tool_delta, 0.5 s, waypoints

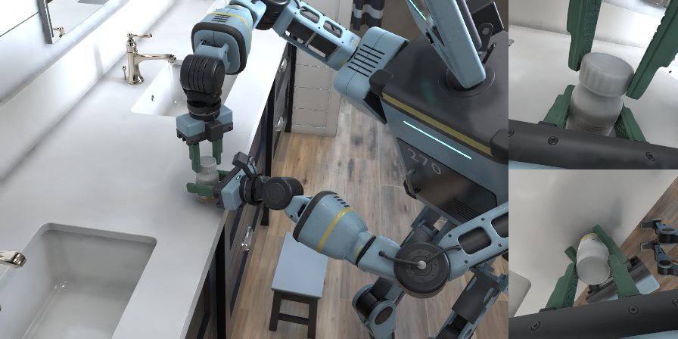R -90 652 967, 1 100 0, 79 -1 61, 43. L -108 711 977, -87 19 45, 46 0 89, 49. Camera 748, 1 57 82, 100 -2 0

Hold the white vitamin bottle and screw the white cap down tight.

R501499500500500505530 L500499500503500500537
